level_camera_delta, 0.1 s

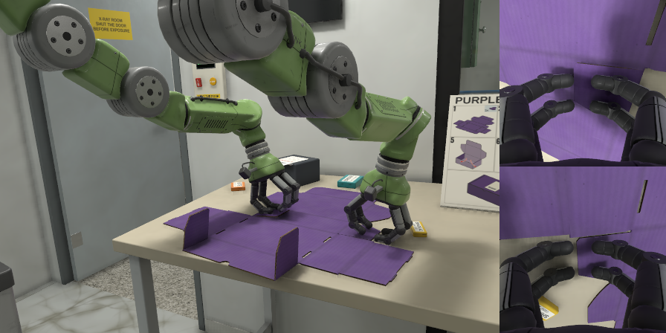R 240 349 800, -18 97 16, -76 -24 61, 20, tips 19 -18 130, 18 18 131, -18 18 131, -18 -19 130. L 57 339 957, 30 93 -22, -73 37 57, 19, tips 18 17 129, 18 -18 131, -18 -18 131, -18 17 130. Base. Camera 352, -1 22 97, 100 6 0

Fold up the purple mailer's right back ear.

R493502508500500500499t500500501i500500500m500501501r500500500 L498517495497501497511t500511507i500500500m500500500r500508505 B500500500
